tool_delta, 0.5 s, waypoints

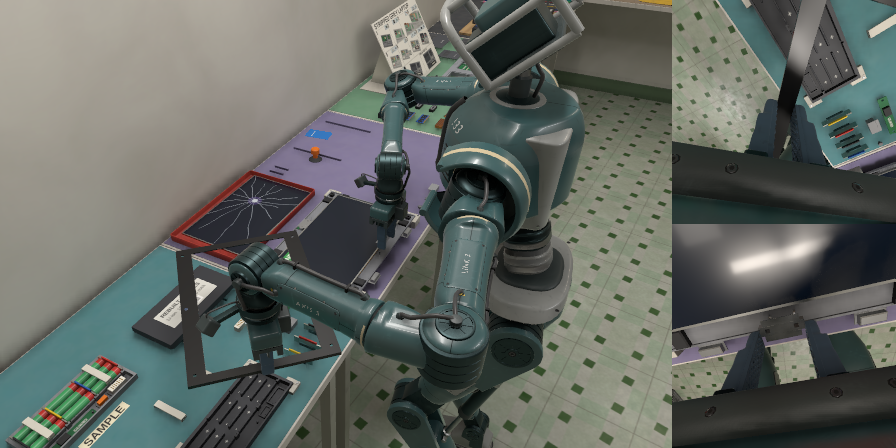R 119 869 1098, 0 100 0, 47 0 88, 43. L -122 756 622, 0 100 0, -27 0 96, 16. Base. Camera 937, 0 60 80, 100 1 0

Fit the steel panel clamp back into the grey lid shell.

R501500520500500500490 L500500500500500500484
